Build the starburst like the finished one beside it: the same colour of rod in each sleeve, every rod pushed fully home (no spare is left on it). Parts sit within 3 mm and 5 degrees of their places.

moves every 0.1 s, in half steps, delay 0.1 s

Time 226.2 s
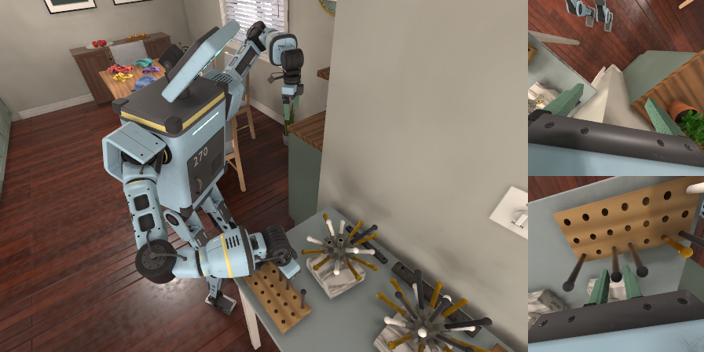C540 R512709368516598511443500582016e428651347 L526634512501600499539500592110e495575584

hold
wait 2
R500482500
R500462500
R502450499499500498500
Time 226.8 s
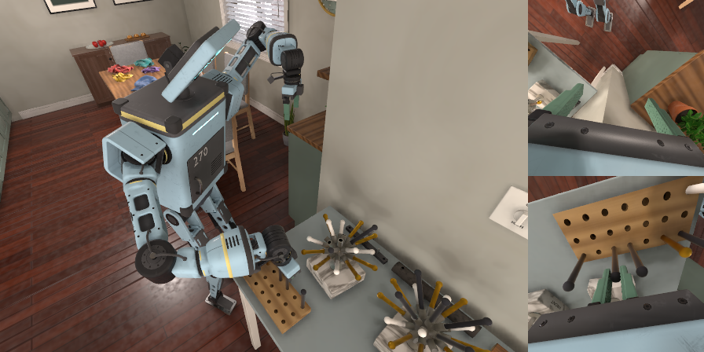C540 R512708368516598511443500582016e428651347 L526635512501600499539500592110e495575584

R500446500498500494500
R498430501495502487500
R496416501493502481500
R496402501491500476500
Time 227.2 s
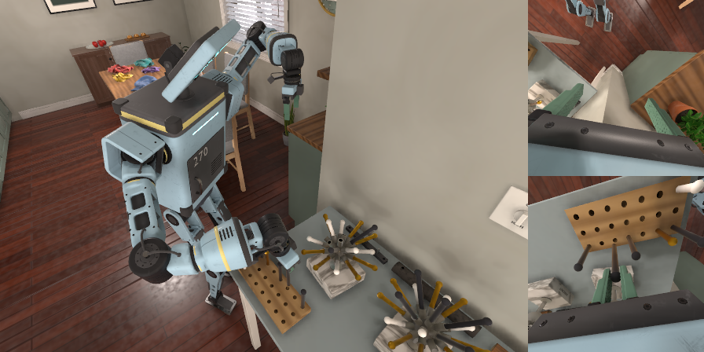C540 R512695368521597509443505582016e426646345 L526635512501600499539500592110e495575584

R500396504490498472500
R508394510490496467500e476464486
R518398515492494467500
R528418524495492468500
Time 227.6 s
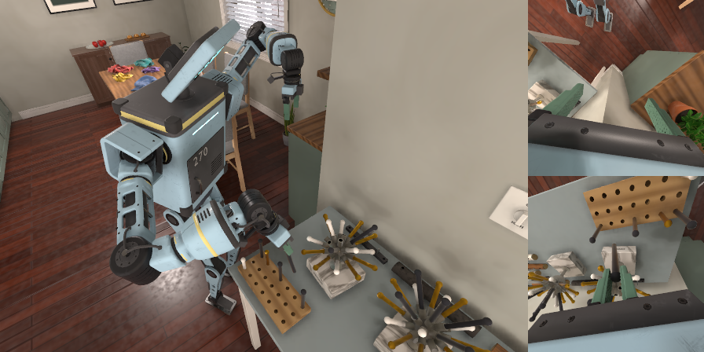C540 R513670370544590502446525580016e419638341 L526634512501600499539500592110e494575584

R537442536497490469500
R545470547500488472500
R552494553504486475500
R548514550505488479500
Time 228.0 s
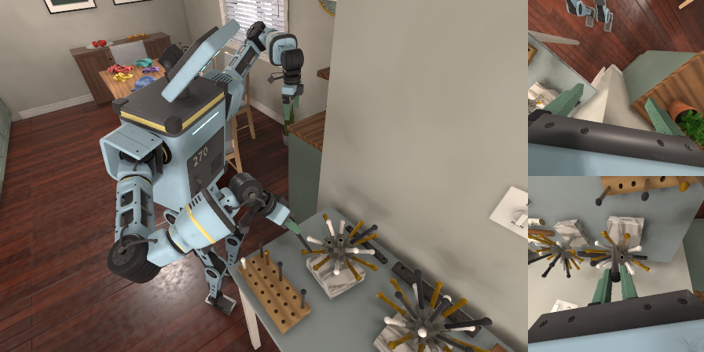C540 R521659378562578505446538575016e423640342 L526634512501600499539500592110e495575584

R542526540505490483500
R531526525503492490500
R517520513502496495500
R508510504
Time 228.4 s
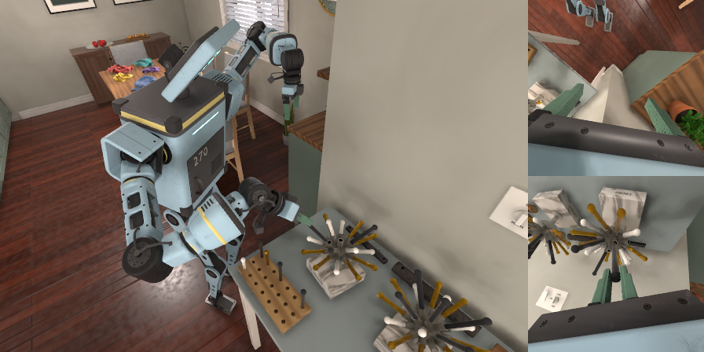C540 R529664385569571512445541573016e426644344 L526635512501600499539500592110e495575584

hold
hold
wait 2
R503504501498502501500
R505508502496502500500
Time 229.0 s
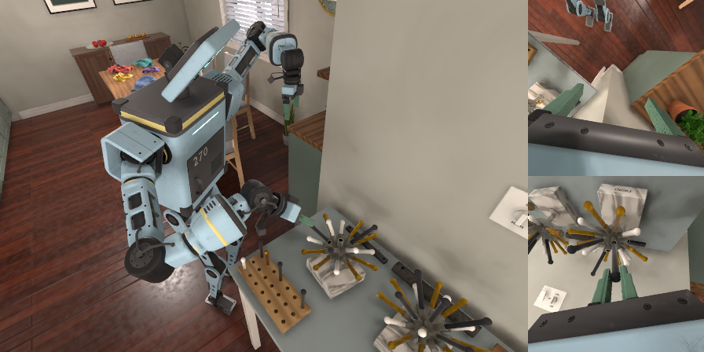C540 R530665386570571512445542573016e426645345 L526634512501600499539500592110e495575584

R505510502497502499500
R507510502
R508512499
R508512499
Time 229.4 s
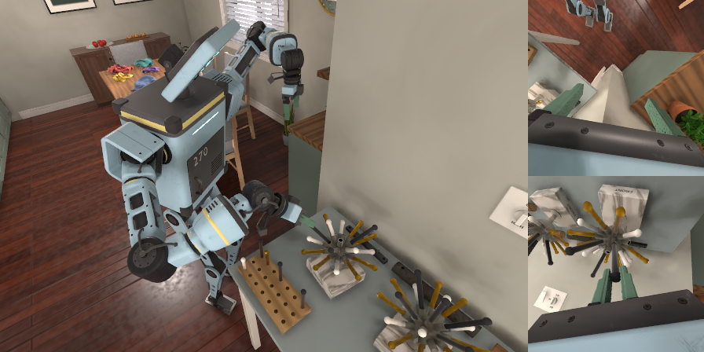C540 R531667386570571510446543573016e427646345 L526634512501600499539500592110e495575584

R506510500
R506508500
hold
hold
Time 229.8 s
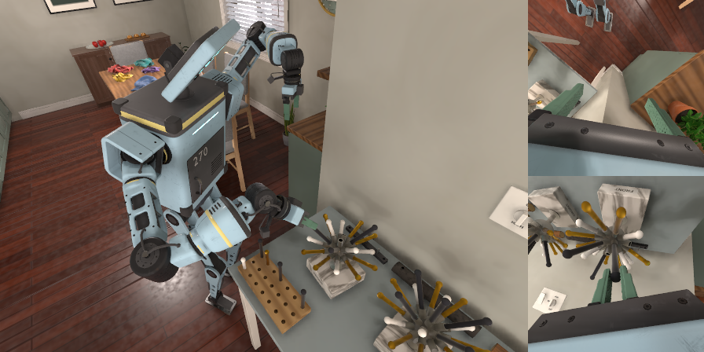C540 R533669386570571510446543573016e428647346 L526634512501600499539500592110e495575584

R500500500
hold
R500502500
R506508500
R511514500
R511516500
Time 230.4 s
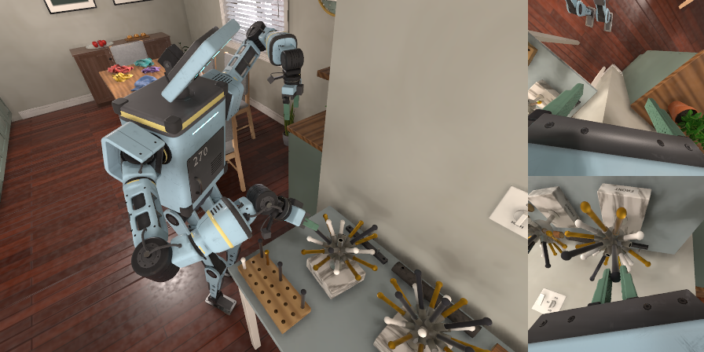C540 R534671386570571510446543573016e428647346 L526634512501600499539500592110e495575584

R510514498
R508510499
hold
R502504499
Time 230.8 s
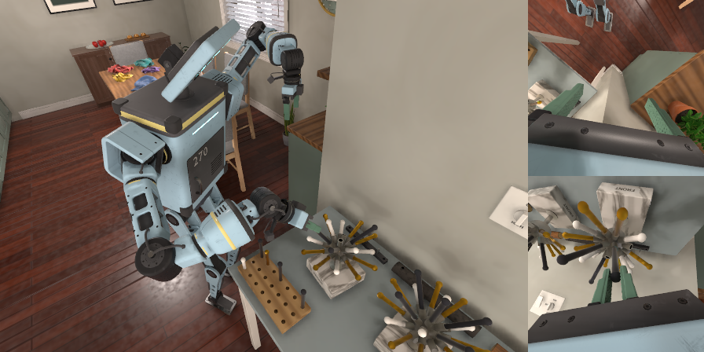C540 R536673386570570510446543573016e430649347 L525634512501600499539500592110e495575584

hold
hold
hold
R504506500
R506508500
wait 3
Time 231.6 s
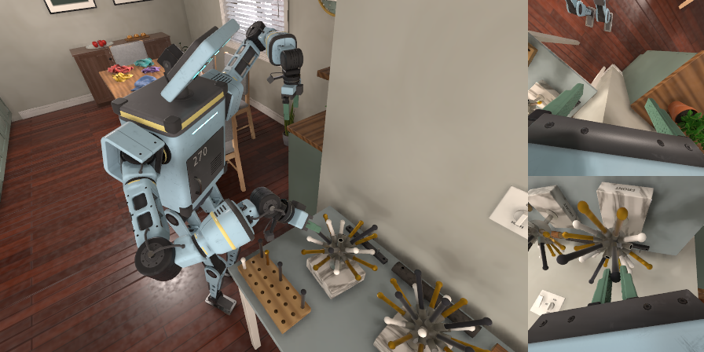C540 R536673386570570510446543573016e430649348 L525634512501600499539500592110e495575584

R506508498501500502511
hold
R504506500
hold
R491490499
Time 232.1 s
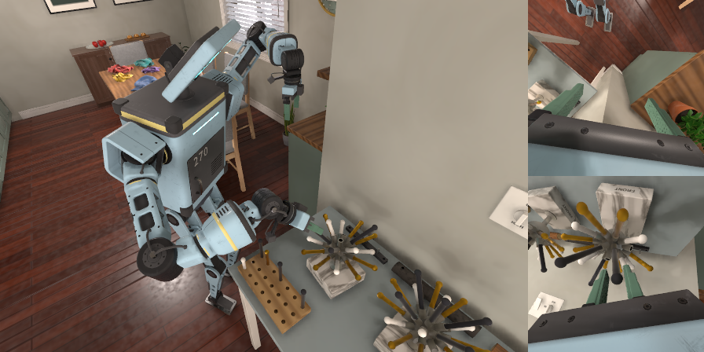C540 R537674386570571511446542573027e430649348 L526635512501600499539500592110e495575584

R478478498e484482487
R466470493500502500500
R459468492502504499500
R453482489506508498500
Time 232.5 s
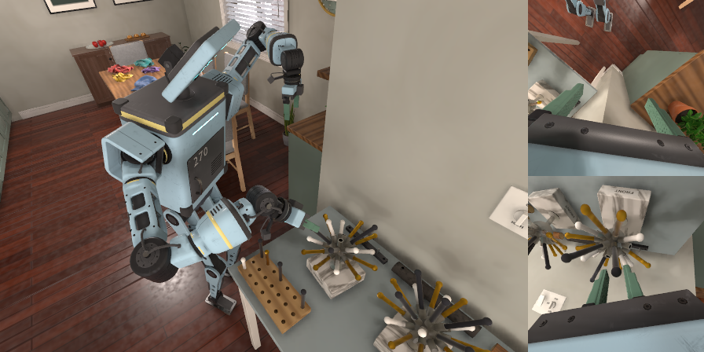C540 R532670385570571510447543573027e427646345 L526635512501600499539500592110e495575584

R452512486513512500500
R449540483517516500497
R443558478522518501500
R437568474527518503500
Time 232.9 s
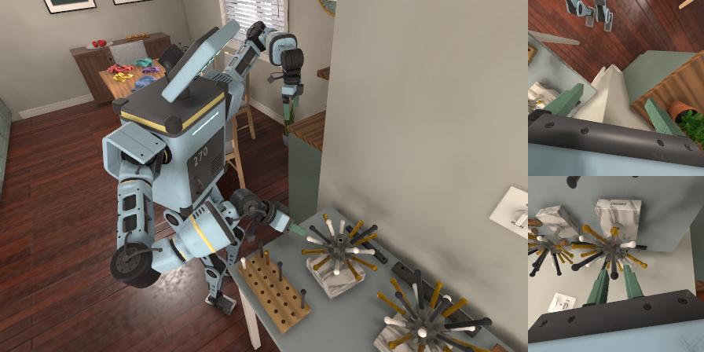C540 R522672382571569509454537581024e416647342 L526634512501600499539500592110e495575584

R433574474529516504500
R435576475528512507500
R438580476526508512500
R445584478524506513500
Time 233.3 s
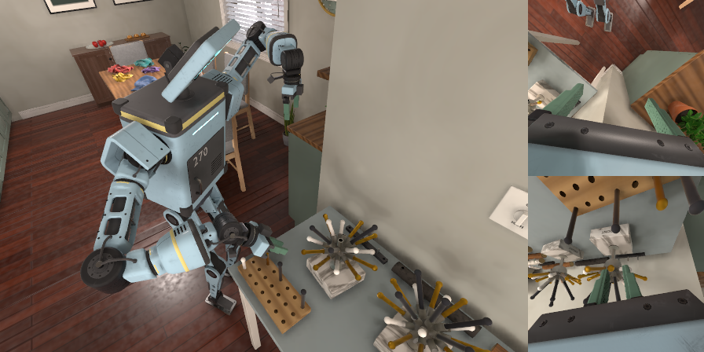C540 R507687377571569515463517591024e398648340 L525634512501600499539500592110e495575584

R458588484519504510500
R475586490512502509500
R495572498506500504500
R508552504503500501500
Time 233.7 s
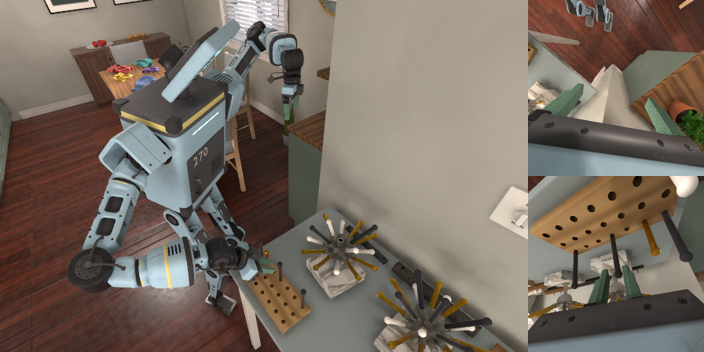C540 R498706373565572523466501594024e390648341 L526634512501600499539500592110e495575584

R510534505
R508516504
R503506501
Re504494499
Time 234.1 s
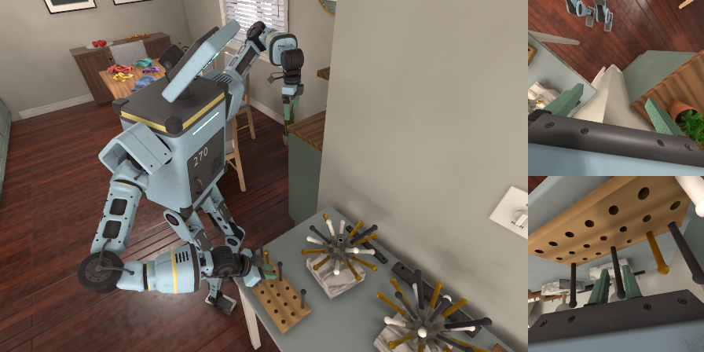C540 R499714374565572524466500594024e393653342 L526634512501600499539500592110e495575584

hold
hold
hold
hold
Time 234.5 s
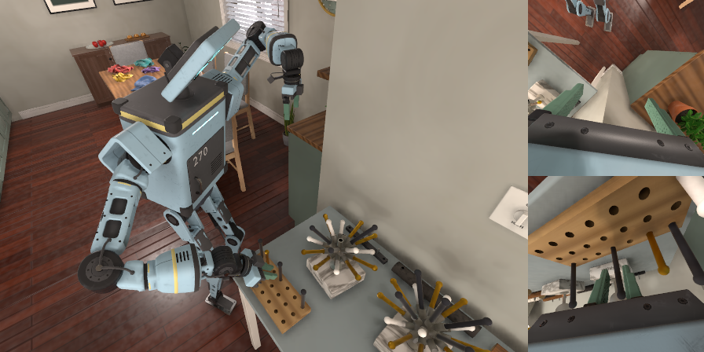C540 R499714374565572524466500594024e393652342 L526635512501600499539500592110e495575584

hold
R512512504
R522524509498500501500
R528532511
